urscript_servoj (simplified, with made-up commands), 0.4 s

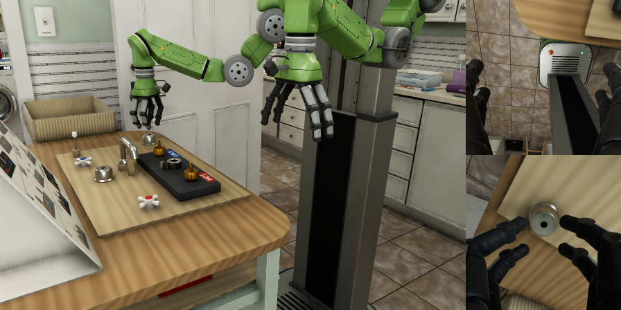R joints 36 -10 36 85 122 146 55, 385 -416 79, 0 1 -100, 86 51 0, 35, tips 18 -25 146, 18 26 146, -18 26 146, -18 -26 146. L joints -1 -61 91 87 69 -159 160, 337 193 199, 0 0 -100, 0 -100 0, 126, tips 18 74 147, 18 -74 147, -18 -74 147, -18 74 147. Torso joints 828. Base. Camera 906 719 406, -58 -75 -34, -79 61 1
right: servoj([0.6268, -0.1684, 0.6237, 1.4893, 2.1311, 2.5441, 0.9651])
right: rq_move(184)
right: set_thumb([0.018, -0.025, 0.146])
right: set_index([0.018, 0.026, 0.146])
right: set_middle([-0.018, 0.026, 0.146])
right: set_ring([-0.018, -0.026, 0.146])
left: servoj([-0.0165, -1.0732, 1.5895, 1.5194, 1.2100, -2.7693, 2.7971])
left: rq_move(0)
left: set_thumb([0.018, 0.074, 0.147])
left: set_index([0.018, -0.074, 0.147])
left: set_middle([-0.018, -0.074, 0.147])
left: set_ring([-0.018, 0.074, 0.147])
set_torso([0.828])
set_base([0.000, 0.000, 0.0000])

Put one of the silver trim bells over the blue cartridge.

right: servoj([0.6226, -0.1848, 0.6563, 1.4636, 2.1449, 2.5218, 0.9874])
left: servoj([-0.0176, -1.1079, 1.6526, 1.4976, 1.2303, -2.7922, 2.8188])
set_torso([0.818])
set_base([0.000, 0.000, -0.0003])
